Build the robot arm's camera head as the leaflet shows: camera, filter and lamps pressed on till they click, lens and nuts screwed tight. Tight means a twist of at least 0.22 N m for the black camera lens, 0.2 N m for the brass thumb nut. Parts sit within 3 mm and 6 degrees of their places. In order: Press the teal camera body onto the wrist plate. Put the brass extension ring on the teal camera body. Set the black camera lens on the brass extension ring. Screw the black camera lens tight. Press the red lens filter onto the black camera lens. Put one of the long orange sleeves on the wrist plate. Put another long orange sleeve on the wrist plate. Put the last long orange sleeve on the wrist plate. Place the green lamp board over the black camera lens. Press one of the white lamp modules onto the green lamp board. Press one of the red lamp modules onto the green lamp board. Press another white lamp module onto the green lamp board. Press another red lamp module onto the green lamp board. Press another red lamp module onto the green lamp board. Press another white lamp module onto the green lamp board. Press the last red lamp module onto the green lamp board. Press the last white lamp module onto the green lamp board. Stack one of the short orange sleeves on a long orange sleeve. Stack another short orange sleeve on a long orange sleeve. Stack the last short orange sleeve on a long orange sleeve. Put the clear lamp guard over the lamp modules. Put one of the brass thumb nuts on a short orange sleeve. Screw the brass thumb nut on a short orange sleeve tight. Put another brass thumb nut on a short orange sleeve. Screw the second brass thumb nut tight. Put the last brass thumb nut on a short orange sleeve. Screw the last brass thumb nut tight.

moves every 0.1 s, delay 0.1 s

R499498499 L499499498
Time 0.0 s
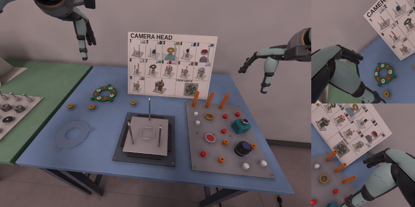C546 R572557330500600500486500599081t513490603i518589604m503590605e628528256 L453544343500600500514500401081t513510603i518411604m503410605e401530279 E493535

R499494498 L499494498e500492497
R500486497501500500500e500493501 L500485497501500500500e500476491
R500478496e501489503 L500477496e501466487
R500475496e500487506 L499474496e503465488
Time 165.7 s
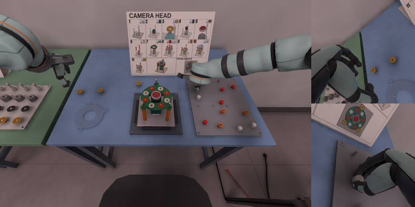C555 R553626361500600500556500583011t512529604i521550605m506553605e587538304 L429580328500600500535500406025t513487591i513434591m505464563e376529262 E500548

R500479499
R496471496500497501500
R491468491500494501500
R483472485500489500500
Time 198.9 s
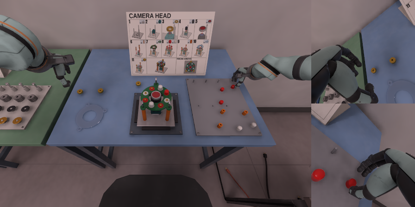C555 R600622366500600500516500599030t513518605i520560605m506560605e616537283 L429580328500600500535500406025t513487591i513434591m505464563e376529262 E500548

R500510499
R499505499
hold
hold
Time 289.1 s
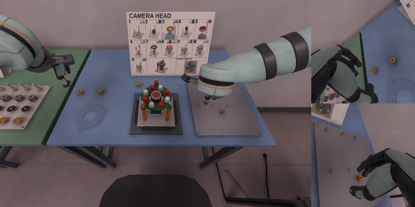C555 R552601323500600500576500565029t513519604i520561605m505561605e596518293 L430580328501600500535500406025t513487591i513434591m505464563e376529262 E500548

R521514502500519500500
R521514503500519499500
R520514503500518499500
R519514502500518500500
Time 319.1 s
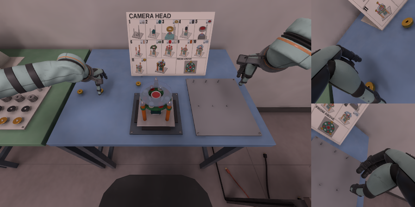C555 R572580329500600500534500594023t513522605i520557605m505557605e622516263 L438615355500600500496500400061t513510603i513411604m505463562e384556280 E500548

L484508506500482500500
L487506504500485500500
L491504503500489501500
L495502501
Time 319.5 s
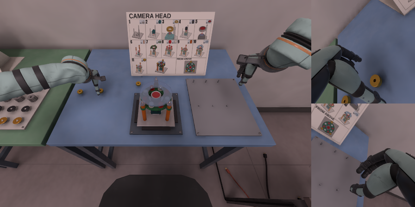C555 R572580329500600500534500594023t513522605i520557605m505557605e622516263 L431620357500600500522500402061t513510603i513411604m505463562e385559282 E500548

hold
hold
hold
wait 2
L501498499
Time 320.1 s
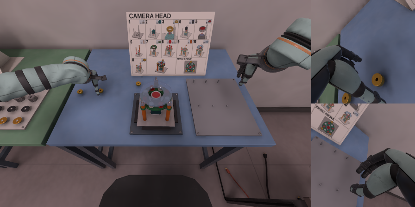C555 R572580329500600500534500594023t513522605i520557605m505557605e622516263 L430620358499600500526500404061t513510603i513411604m505463562e386559282 E500548

hold
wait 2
Li501500500m500500501
Li502500500m499500510
Li505499500m499492527
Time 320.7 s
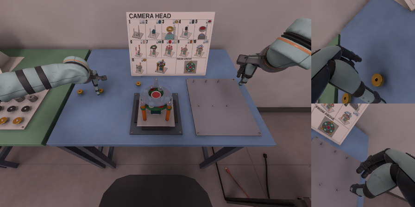C555 R572580329500600500534500594023t513522605i520557605m505557605e622516263 L430620358499600500526500404060t513510603i513412604m505463563e386559282 E500548

Li506498500m499469539
Li505497499m501449532
Lm501460516
Lm501476502
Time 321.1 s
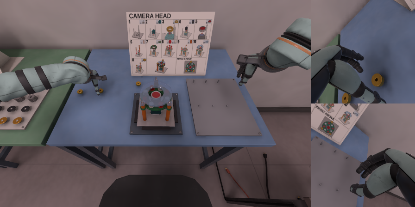C555 R572580329500600500534500594023t513522605i520557605m505557605e622516263 L430620358499600500526500404078t513510603i519412604m505428605e386559282 E500548

Lm501489499
hold
Lt500495501i500510501m500508500
Lt500489501i500515501m500513500
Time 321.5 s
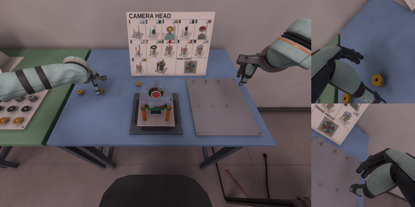C555 R572580329500600500534500594023t513522605i520557605m505557605e622516263 L430620358499600500526500404081t513510603i520411604m506411605e386559282 E500548

Lt500487501i500515501m500512500
Lt500487500i500513500m500511500
Lt499489500i500507500m500512500
Lt499489500i500505500m500505500
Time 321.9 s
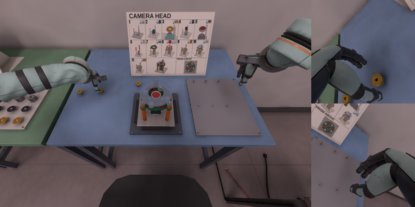C555 R572580329500600500534500594023t513522605i520557605m505557605e622516263 L430620358499600500526500404055t513496605i520430605m505427605e386559282 E500548

Lt500495500i500504500m500505500
Lt500496500m500503500
Lt500499500i500501500m500502500
Lt500494500i500503500m500503500
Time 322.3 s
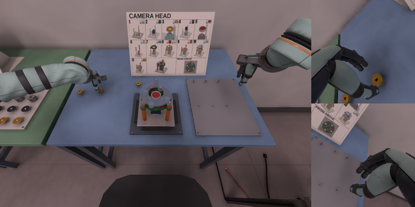C555 R572580329500600500534500594023t513522605i520557605m505557605e622516263 L430620358499600500526500404041t513488605i520434605m505434605e386559282 E500548

Lt501500500i501500500m500501500
Lt500496500i500503500m500503500
Lt500501500i500499500m500499500
Lm500499500
Li500499500
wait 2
L500507499501499499500
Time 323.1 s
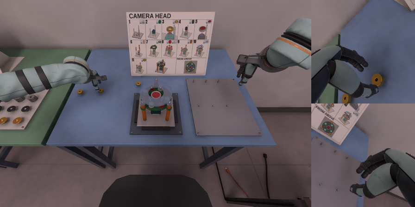C555 R572580329500600500534500594023t513522605i520557605m505557605e622516263 L430620358499600500526500404039t513486605i520435605m505435605e386559282 E500548

L500516500e503508502
L500518500e504508503
L500515500
L500508499
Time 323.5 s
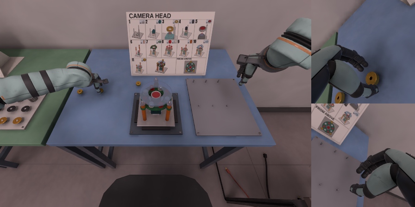C555 R572580329500600500534500594023t513522605i520557605m505557605e622516263 L430626358500600500527500404039t513486605i520435605m505435605e387562283 E500548

hold
hold
Lt500497500i500503500m500503500
Lt500495500i500505500m500505500
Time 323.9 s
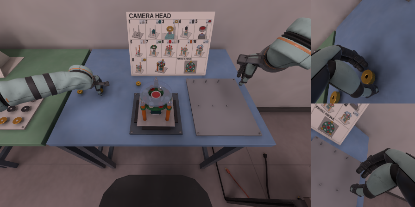C555 R572580329500600500534500594023t513522605i520557605m505557605e622516263 L430629358500600500527500404039t513486605i520435605m505435605e387563283 E500548

Lt500495500m500505500
Lt500495500i500505500m500505500
Lt500495500i500505500m500505500
Lt500495500i500505500m500505500
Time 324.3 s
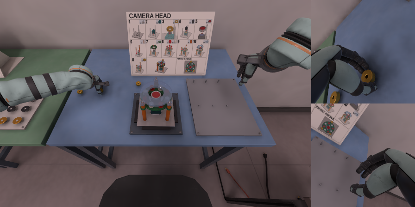C555 R572580329500600500534500594023t513522605i520557605m505557605e622516263 L430629358500600500527500404027t513481605i520441605m505441605e387563283 E500548

Lt500495500i500505500m500505500
Lt500500499i500505500m500505500
Li500505500m500500499
Lt500495499i500501500m500502499
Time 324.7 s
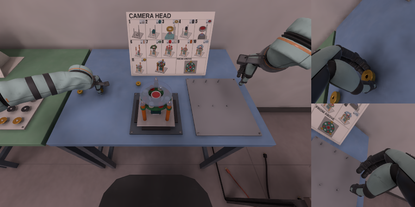C555 R572580329500600500534500594023t513522605i520557605m505557605e622516263 L430628358500600500527500404021t513479605i520446606m505445606e387563283 E500548

Lt501488498i500501499m500502499
Lm500503499
Lt501491498i499503499m500504499
Lm500505498
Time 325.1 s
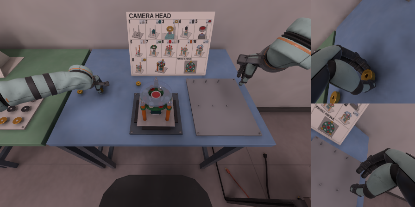C555 R572580329500600500534500594023t513522605i520557605m505557605e622516263 L430629358500600500527500404020t513477604i520445605m506444605e387563283 E500548

Lt500493498m500506498
hold
hold
L500489499
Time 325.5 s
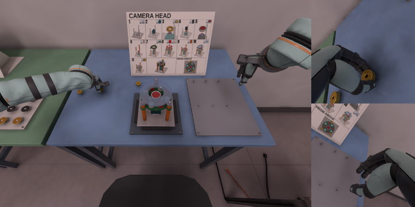C555 R572580329500600500534500594023t513522605i520557605m505557605e622516263 L430629358500600500527500404020t513477604i520445605m506445605e387563283 E500548

L501479498500499500500t500491498i500504499
L508467497
L516459496500498500500
L527459494500496500500t500489498i499504499
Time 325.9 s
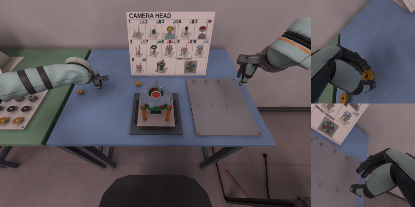C555 R572580329500600500534500594023t513522605i520557605m505557605e622516263 L433618358500600501528500404019t513477604i520446605m506445605e387559283 E500548

L537462493500494500500t501489497i499505498m499506498
L541463492500494500500
L542463491499494500500
L542463491499494500500e530477523
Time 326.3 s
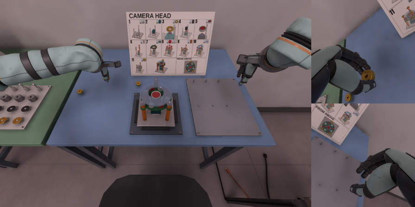C555 R572580329500600500534500594023t513522605i520557605m505557605e622516263 L448602355500600501536501407019t513477604i520446605m505445605e393552289 E500548

L542464491500494500500
L543468491500493500500
L546473490500493500500
L549481489500494500500
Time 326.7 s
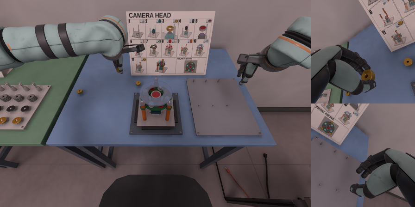C555 R572579329500600500534500594023t513522605i520557605m505557605e622516262 L467588351501600501546500411019t513477604i520446605m505445605e407541299 E500548

L551490489500494500500
L551499489500494500500
L550505490500494500500
L541507491500495500500
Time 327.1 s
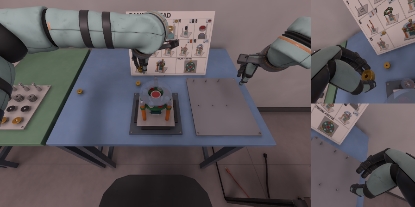C555 R572580329500600500534500594023t513522605i520557605m505557605e622516262 L490585347500600500554500416019t513477604i520446605m505445605e428533305 E500548

L529506493500497500500t499489497
L514502495500498499500
hold
hold
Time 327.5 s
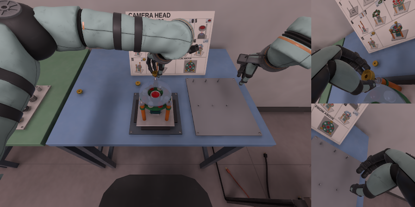C555 R572580329500600500534500594023t513522605i520557605m505557605e621516262 L501588345500600500558500419019t513477604i520446605m505445605e442532307 E500548

hold
hold
hold
L500502500e500507501
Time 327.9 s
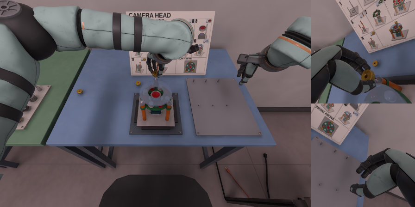C555 R572580329500600500534500594023t513522605i520557605m505557605e622516262 L501588345500600500558500419019t512477604i520446605m505445605e443532307 E500548

L500505500e501511502
L499506499
L499505499501500500500
L499502499
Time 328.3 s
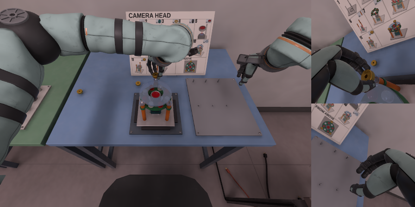C555 R572580329500600500534500594023t513522605i520557605m505557605e622516263 L501591345500600500558500419019t512477604i520446605m505445605e443535307 E500548

hold
Lt501489497i499504499m500507497
hold
hold
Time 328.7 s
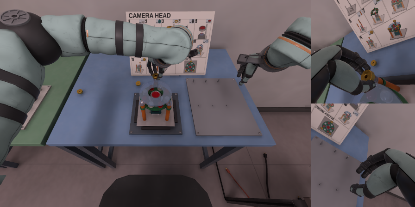C555 R572580329500600500534500594023t513522605i520557605m505557605e622516263 L501591345500600501558501418019t512477604i520446605m505445605e443536307 E500548

hold
hold
L498499499
hold
L498498499
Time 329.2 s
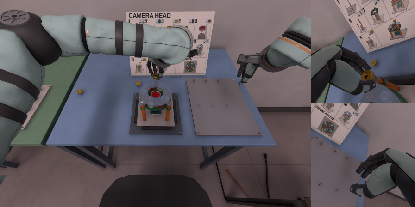C555 R572580329500600500534500594023t513522605i520557605m505557605e622516263 L501591345500600501558500419019t512477604i520446605m505445605e443536307 E500548

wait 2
L498499499
L499500499500504500500
L499500498500522500500
L498499498499541500500
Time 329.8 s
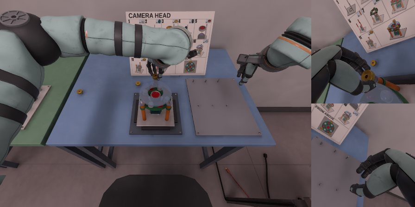C555 R572580329500600500534500594023t513522605i520557605m505557605e621516263 L501592345500600501556501417019t513477604i520446605m505446605e442537308 E500548

L498499499500550500500
L498500499500552499500
L498499499500552499500
L499499499500552499500
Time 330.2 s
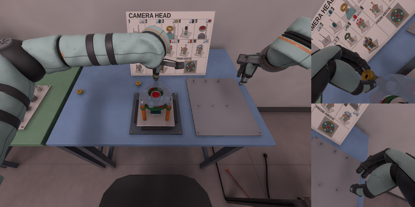C555 R572580329500600500534500594023t513522605i520557605m505557605e622516263 L501592345500600500490500400019t514477604i520446605m505446604e425549306 E500548

L499500499500552499500
L498500500501552499500
L498499500500551499500
L499499500500551499500
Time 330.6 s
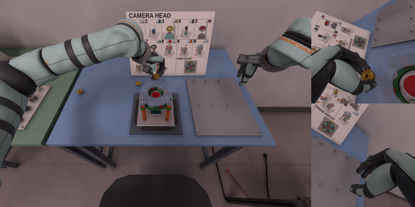C555 R572580329500600500534500594023t513522605i520557605m505557605e622516263 L501592345499600500423499437019t514477604i520446605m505446604e415559303 E500548

L499500500500552499500t497490498m501506498
L499499500500552499500
L499499500500552500500
L500500500500552500500
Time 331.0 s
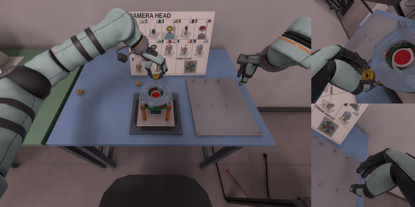C555 R572580329500600500534500594023t513522605i520557605m505557605e622516263 L501592345500600500400500509019t514477605i520446605m506445605e423562305 E500548

L500499500500552500500
L500499499500549500500t498492498i499504499m500505498
L500500499500530500500t499497500i500501500m500502500
Lt500501500i500499500m500499500
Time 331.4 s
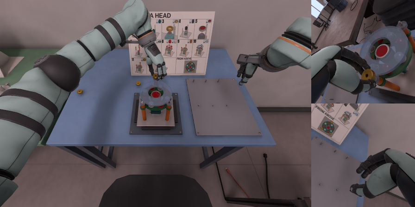C555 R572580329500600500534500594023t513522605i520557605m505557605e622516263 L501592345501600499435501576019t514477605i520445605m506445605e444557308 E500548

L499499499501502501500t500501500i500499500m500498500
Lt500502500i500498500m500498500
L499499499500500500500t500502500i500498500m500497500
Lt500506500i500494500m500494500
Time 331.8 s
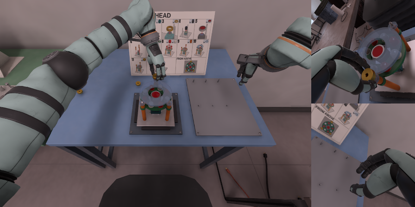C555 R572580329500600500534500594023t513522605i520557605m505557605e622516262 L501592345500600500442500582023t514479605i520443605m506443605e448555308 E500548

Lt499505500i499493500
Li500496500
L498498498i500499500
hold
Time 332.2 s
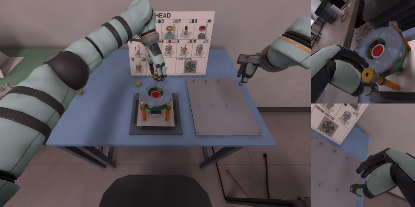C555 R572580329500600500534500594023t513522605i520557605m505557605e622516262 L501592345500600500442500582034t513484605i520437605m506438605e448555308 E500548

hold
hold
L499499498500479500500
L499499498500457500500m499500500
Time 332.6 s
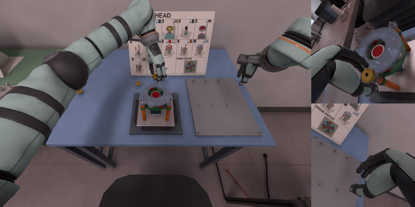C555 R572580329500600500534500594023t513522605i520557605m505557605e622516262 L501592345500600499439500579034t513484605i520437605m506437605e448555308 E500548

L497498498500449500500
L497498498500449499500
L499498498501449499500
L500498498501448499500e466501490
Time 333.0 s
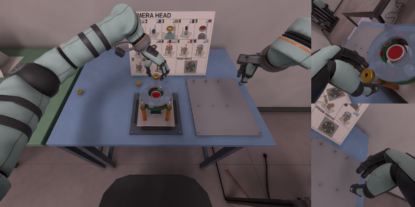C555 R572580329500600500534500594023t513522605i520557605m505557605e622516262 L501592345499600500401499515034t513484605i520437605m505437605e427562306 E500548

L500498499500449498500
L500498499500449499500
L500498498501449499500
L499498498501449499500e505484504
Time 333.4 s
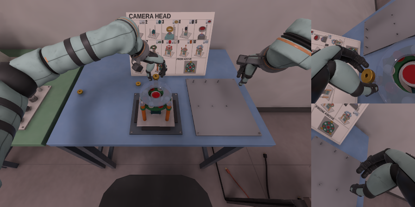C555 R572580329500600500534500594023t513522605i520557605m505557605e622516263 L501592345499600499419499441034t513484605i520437605m505437605e415559303 E500548

L499498498500449499500
L500498499500449500500
L500497499500449501500
L500498498500449501500
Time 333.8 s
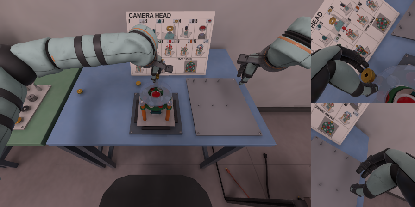C555 R572580329500600500534500594023t513522605i520557605m505557605e622516262 L501592345501600499484499401034t513484605i520437605m505437605e421550305 E500548

L500498498501449501500
L500497499501449501500
L499497499500450501500
L499500496498451502500e561454486
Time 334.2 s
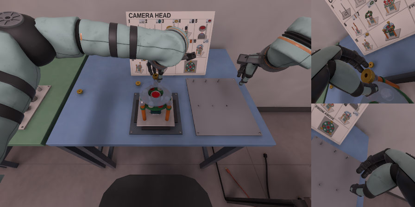C555 R572580329500600500534500594023t513522605i520557605m505557605e622516262 L501592345501600500557500418034t513484605i520437605m505437605e440537307 E500548

L499500496498450502500e576442469
L499494499501454501500t500496499i500502500m500502500e574460465
L501491501502473499500t500493499i500505500m500504500e544485478
L501494500501492499500m500504500
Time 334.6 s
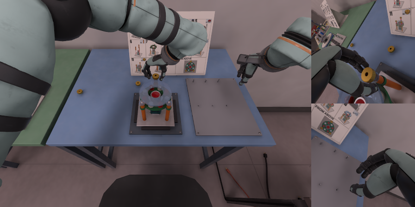C555 R572580329500600500534500594023t513522605i520557605m505557605e621516263 L500592345499600500596501472032t513483605i520438605m505438605e468517297 E500548

Lt500496500i500505500m500504500
Lt500497500i500505500m500504500
L499499499t500502500i500505500m500504500
Li500505500m500504500
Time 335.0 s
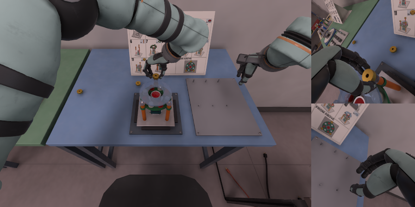C555 R572580329500600500534500594023t513522605i520557605m505557605e622516263 L501592345500600500597500475022t513479604i520444605m505443605e472516295 E500548

Li499500500m500504500
Li499502499m501500500
Lt500496499i499504499m500501499
Lt501491499i499506499m500503499
Lt501489498i499507498m500505498
L500498498500502500500
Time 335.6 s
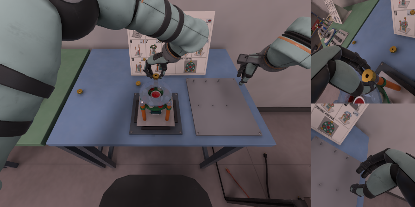C555 R572580329500600500534500594023t513522605i520557605m505557605e622516262 L500592345500600500597500475021t513479604i520445606m505446605e472516295 E500548

L499499498500518500500i499508498m500505498
L499499499500538499500
L499498499500548499500t500491498
L499498498500550500500
